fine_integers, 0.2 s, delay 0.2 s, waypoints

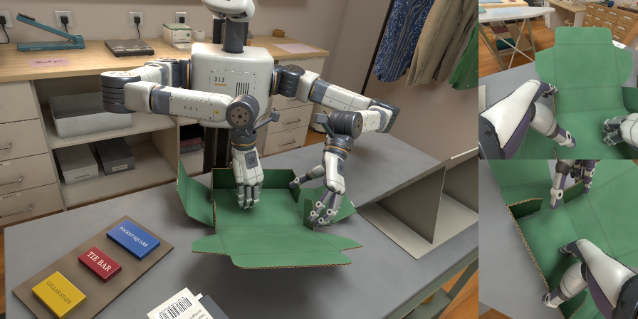R 505 1 42, -41 -21 -89, 77 45 -46, 96, tips 16 -9 122, 21 104 125, 4 103 124, -12 107 121, -28 104 102. L 607 143 71, 2 -60 -80, -97 -22 14, 96, tips 15 13 123, 22 -102 125, 3 -108 124, -12 -108 121, -28 -105 101. Base. Camera 1174 -130 562, -83 15 -54, 11 99 10
50526,85,4195,-14129,-24433,5851,9600,1558,-880,12231,2130,10410,12478,398,10343,12443,-1250,10696,12140,-2759,10388,10246,60711,14301,7101,20595,-15747,5411,9600,1509,1290,12275,2165,-10238,12534,288,-10834,12433,-1235,-10755,12138,-2811,-10542,10136,0,0,0

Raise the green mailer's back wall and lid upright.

50547,-128,2736,-13922,-24021,6468,9600,1497,-740,12336,2143,10637,12364,411,13095,11756,-1293,10849,12137,-2769,10500,10214,60719,14114,6307,20589,-15662,5204,8834,1489,1263,12273,1668,-9114,12740,478,-10726,12522,-1231,-10763,12137,-2810,-10541,10137,-42,80,7
